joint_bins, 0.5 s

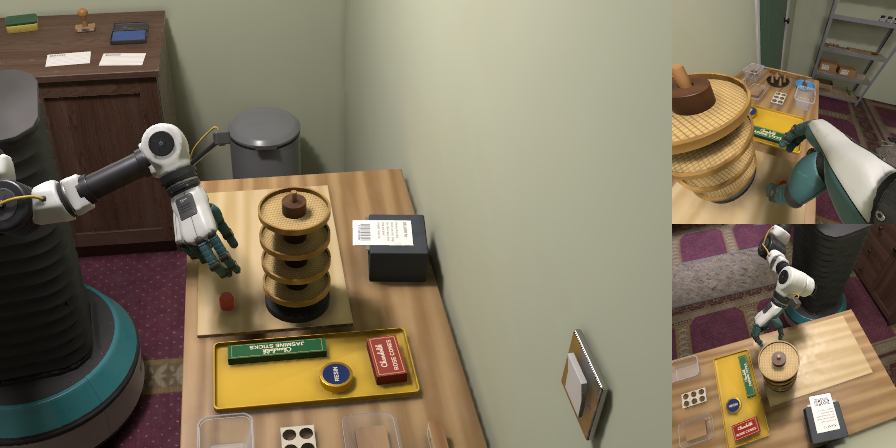R joints 22 48 92 6 -91 106, 488 -613 131, 46 -10 -88, -22 -98 0, 56, tips 15 11 124, 23 82 126, 6 82 125, -10 41 64, -21 38 59. Torso joints 290. Base. Camera 349 -1750 1095, 22 75 -62, 96 -28 0

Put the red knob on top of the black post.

105 119 123 116 146 145 150 128 128 128 128 128 128 128 128 128 128 128 128 128 129 129 128 128 128 128
